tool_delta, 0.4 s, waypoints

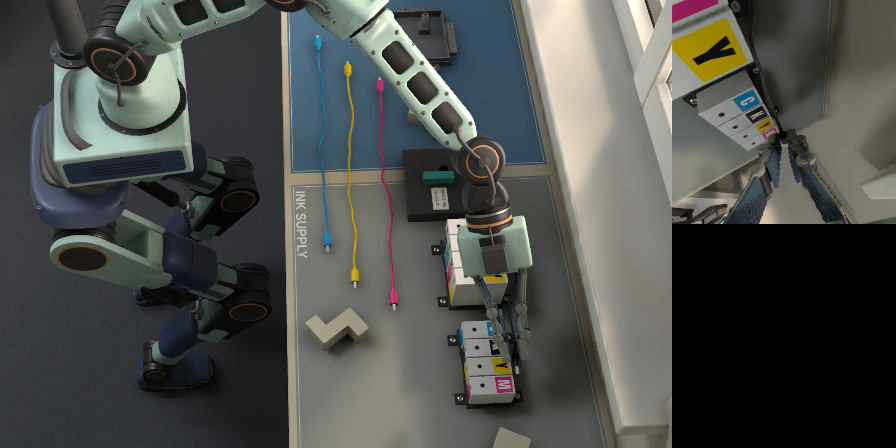R 258 1183 544, 22 70 -68, 96 -28 3, 11. Base. Camera 1275, 0 84 54, 100 0 0

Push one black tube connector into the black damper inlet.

R489481482482518551489 B500500500
